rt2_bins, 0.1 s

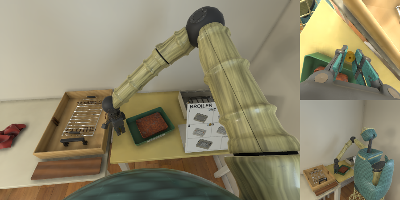R 546 150 68, 0 0 -100, 88 48 0, 24. Base. Head -4 47. Camera 129 -5 766, 68 -5 -73, -7 -100 0

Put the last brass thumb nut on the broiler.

0 134 114 134 128 128 139 209 128 128 128 128 128
